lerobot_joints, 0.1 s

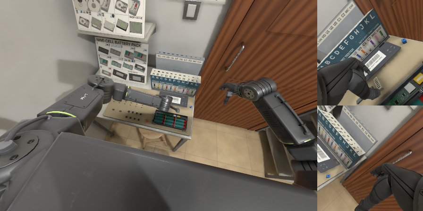R joints 28 52 -31 112 42 -71 30, 527 -264 215, 0 0 -100, 99 14 0, 81, tips 13 -10 103, 18 89 104, 3 89 105, -11 90 102, -24 88 86. L joints 63 22 -107 93 20 -63 94, 493 23 54, 1 0 -100, -100 9 -1, 26, tips 13 -12 105, 13 -66 105, 5 -36 62, -8 -34 55, -18 -32 50. Torso joints 841. Base. Head 12 60. Camera 119 13 695, 49 11 -87, 21 -98 0
{"right_j1.pos": 28.3, "right_j2.pos": 52.1, "right_j3.pos": -31.5, "right_j4.pos": 111.9, "right_j5.pos": 41.5, "right_j6.pos": -71.4, "right_j7.pos": 30.1, "right_grip.pos": 100, "right_thumb_x.pos": 12.6, "right_thumb_y.pos": -10.3, "right_thumb_z.pos": 103.3, "right_index_x.pos": 17.7, "right_index_y.pos": 89.0, "right_index_z.pos": 104.3, "right_middle_x.pos": 3.3, "right_middle_y.pos": 89.5, "right_middle_z.pos": 105.3, "right_ring_x.pos": -10.5, "right_ring_y.pos": 89.9, "right_ring_z.pos": 102.2, "right_little_x.pos": -23.7, "right_little_y.pos": 87.8, "right_little_z.pos": 85.8, "left_j1.pos": 63.0, "left_j2.pos": 21.9, "left_j3.pos": -107.0, "left_j4.pos": 93.2, "left_j5.pos": 19.7, "left_j6.pos": -63.4, "left_j7.pos": 94.5, "left_grip.pos": 33, "left_thumb_x.pos": 12.9, "left_thumb_y.pos": -12.1, "left_thumb_z.pos": 104.7, "left_index_x.pos": 12.7, "left_index_y.pos": -66.0, "left_index_z.pos": 105.1, "left_middle_x.pos": 5.5, "left_middle_y.pos": -36.2, "left_middle_z.pos": 62.4, "left_ring_x.pos": -8.4, "left_ring_y.pos": -34.0, "left_ring_z.pos": 55.2, "left_little_x.pos": -18.1, "left_little_y.pos": -32.2, "left_little_z.pos": 49.8, "t1.pos": 841.4, "forward.pos": 0.0, "left.pos": 0.0, "turn_left.pos": 0.0, "pan.pos": 12.1, "tilt.pos": 59.9}

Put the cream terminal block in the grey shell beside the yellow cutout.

{"right_j1.pos": 28.3, "right_j2.pos": 52.1, "right_j3.pos": -31.5, "right_j4.pos": 111.9, "right_j5.pos": 41.5, "right_j6.pos": -71.3, "right_j7.pos": 30.1, "right_grip.pos": 100, "right_thumb_x.pos": 12.5, "right_thumb_y.pos": -10.3, "right_thumb_z.pos": 103.3, "right_index_x.pos": 17.8, "right_index_y.pos": 89.0, "right_index_z.pos": 104.3, "right_middle_x.pos": 3.3, "right_middle_y.pos": 89.5, "right_middle_z.pos": 105.3, "right_ring_x.pos": -10.6, "right_ring_y.pos": 89.9, "right_ring_z.pos": 102.2, "right_little_x.pos": -23.7, "right_little_y.pos": 87.8, "right_little_z.pos": 85.8, "left_j1.pos": 62.4, "left_j2.pos": 21.5, "left_j3.pos": -107.2, "left_j4.pos": 92.0, "left_j5.pos": 19.3, "left_j6.pos": -62.7, "left_j7.pos": 94.6, "left_grip.pos": 33, "left_thumb_x.pos": 12.9, "left_thumb_y.pos": -12.1, "left_thumb_z.pos": 104.7, "left_index_x.pos": 12.7, "left_index_y.pos": -65.8, "left_index_z.pos": 105.1, "left_middle_x.pos": 5.5, "left_middle_y.pos": -36.2, "left_middle_z.pos": 62.4, "left_ring_x.pos": -8.4, "left_ring_y.pos": -33.8, "left_ring_z.pos": 54.7, "left_little_x.pos": -17.7, "left_little_y.pos": -32.3, "left_little_z.pos": 49.1, "t1.pos": 841.5, "forward.pos": 0.0, "left.pos": 0.0, "turn_left.pos": 0.0, "pan.pos": 12.0, "tilt.pos": 59.9}
